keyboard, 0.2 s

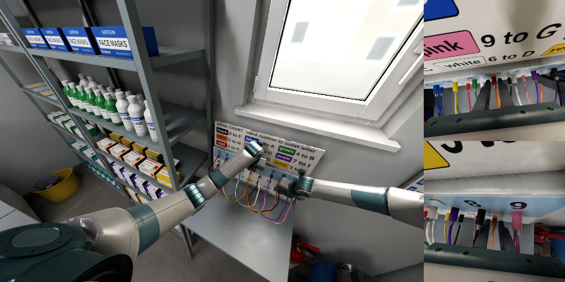R 396 755 484, -5 87 49, 83 31 -47, 24. L 240 665 570, 20 91 36, 87 0 -49, 21. Base. Camera 1669, 0 62 79, 100 0 0

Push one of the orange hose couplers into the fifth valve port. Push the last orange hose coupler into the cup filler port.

R> z3 L> z6 B -1 0 0.0
